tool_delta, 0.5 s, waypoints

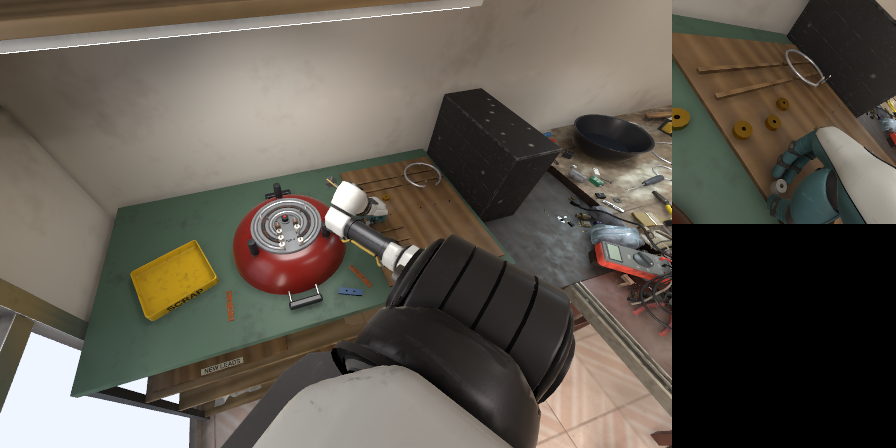R 103 707 578, 0 100 0, 77 0 64, 18, tips 15 29 124, 24 61 125, 6 63 125, -10 42 57, -22 42 52. Base. Head -51 51. Camera 732, 0 78 63, 100 0 0

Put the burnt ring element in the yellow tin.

R510497477500499501505t500499500i500505500m500503500r500499507l500498505 B500500500
